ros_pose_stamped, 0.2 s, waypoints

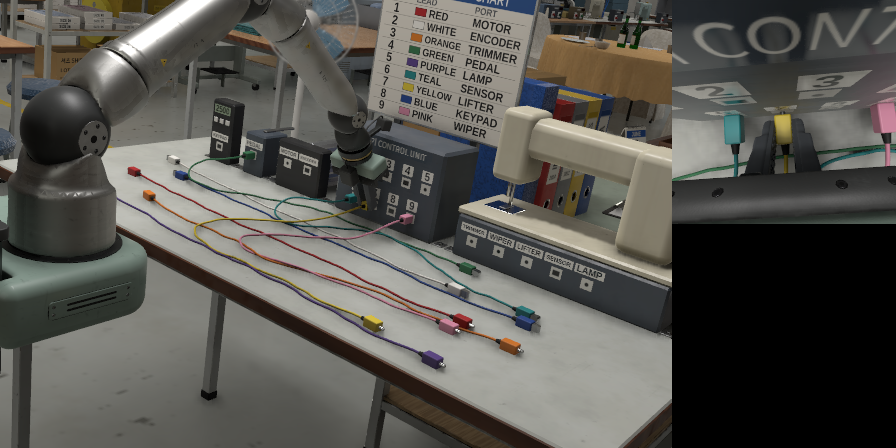R 768 10 849, 48 0 -87, 0 -100 0, 15. Base. Camera -615 -978 1364, 75 58 -32, 64 -76 14
pose: {position: {x: 0.7679, y: 0.0105, z: 0.8486}, orientation: {x: 0.968, y: 0.001, z: 0.250, w: 0.001}}
gripper: {position: 0.0147}
base: {forward: 0.0000, left: 0.0000, turn_left: 0.000}

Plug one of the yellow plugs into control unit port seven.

pose: {position: {x: 0.7784, y: 0.0107, z: 0.8476}, orientation: {x: 0.966, y: 0.002, z: 0.260, w: 0.001}}
gripper: {position: 0.0000}
base: {forward: 0.0001, left: 0.0006, turn_left: 0.000}
